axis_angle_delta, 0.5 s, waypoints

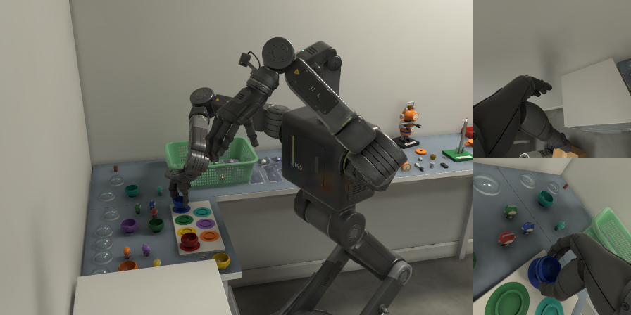R 338 -398 48, 0 0 -100, 7 -100 0, 49, tips 15 13 124, 24 76 125, 6 77 125, -10 43 56, -22 42 51. L 484 198 517, 0 0 -100, -100 0 0, 96, tips 15 12 123, 21 -106 124, 4 -106 125, -13 -107 122, -28 -104 102. Base. Camera 1013 1034 952, -49 -76 -42, -84 54 0

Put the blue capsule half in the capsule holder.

right position: -0.1 0.0 -0.5; gripper: 3.4; thumb: 0.1 2.1 -0.4; index: -0.1 -1.0 -0.2; middle: 0.1 -1.1 -0.3; ring: 0.0 0.0 0.0; little: 0.0 0.0 0.0
left position: 0.0 0.0 0.0; rotation: -0.87 0.50 0.03 0.1
base: 0.0 0.0 0.0
